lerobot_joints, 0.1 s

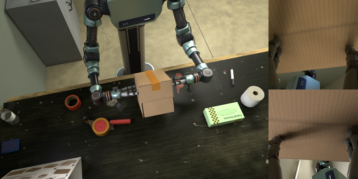R joints 10 17 83 106 -88 135, 488 -115 186, 6 100 0, -66 4 -75, 126, tips 0 -76 145, 12 74 146, -12 74 146. L joints 17 13 76 102 -96 130, 498 99 188, -5 -100 0, 60 -4 80, 126, tips 0 76 146, 12 -75 146, -12 -74 146. Torso joints 761. Base. Camera 1082 -213 1318, -47 7 -88, 25 97 -5
{"right_j1.pos": 10.5, "right_j2.pos": 16.7, "right_j3.pos": 83.3, "right_j4.pos": 106.2, "right_j5.pos": -88.5, "right_j6.pos": 135.4, "right_grip.pos": 100, "right_thumb_x.pos": 0.0, "right_thumb_y.pos": -75.9, "right_thumb_z.pos": 145.2, "right_index_x.pos": 11.5, "right_index_y.pos": 74.4, "right_index_z.pos": 146.2, "right_middle_x.pos": -11.5, "right_middle_y.pos": 74.3, "right_middle_z.pos": 146.3, "left_j1.pos": 17.4, "left_j2.pos": 12.8, "left_j3.pos": 75.6, "left_j4.pos": 102.4, "left_j5.pos": -96.3, "left_j6.pos": 130.3, "left_grip.pos": 100, "left_thumb_x.pos": 0.0, "left_thumb_y.pos": 75.9, "left_thumb_z.pos": 145.6, "left_index_x.pos": 11.5, "left_index_y.pos": -74.9, "left_index_z.pos": 146.3, "left_middle_x.pos": -11.5, "left_middle_y.pos": -74.5, "left_middle_z.pos": 146.3, "t1.pos": 761.3, "forward.pos": 0.0, "left.pos": 0.0, "turn_left.pos": 0.0}

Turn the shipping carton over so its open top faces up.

{"right_j1.pos": 10.2, "right_j2.pos": 16.3, "right_j3.pos": 84.0, "right_j4.pos": 106.1, "right_j5.pos": -88.2, "right_j6.pos": 126.8, "right_grip.pos": 100, "right_thumb_x.pos": 0.0, "right_thumb_y.pos": -74.1, "right_thumb_z.pos": 146.1, "right_index_x.pos": 11.5, "right_index_y.pos": 73.0, "right_index_z.pos": 147.3, "right_middle_x.pos": -11.5, "right_middle_y.pos": 72.4, "right_middle_z.pos": 146.7, "left_j1.pos": 17.0, "left_j2.pos": 12.3, "left_j3.pos": 76.1, "left_j4.pos": 101.8, "left_j5.pos": -96.0, "left_j6.pos": 120.8, "left_grip.pos": 94, "left_thumb_x.pos": 0.0, "left_thumb_y.pos": 73.1, "left_thumb_z.pos": 147.0, "left_index_x.pos": 11.5, "left_index_y.pos": -70.3, "left_index_z.pos": 148.1, "left_middle_x.pos": -11.5, "left_middle_y.pos": -72.7, "left_middle_z.pos": 147.2, "t1.pos": 761.3, "forward.pos": 0.1, "left.pos": 0.0, "turn_left.pos": 0.0}
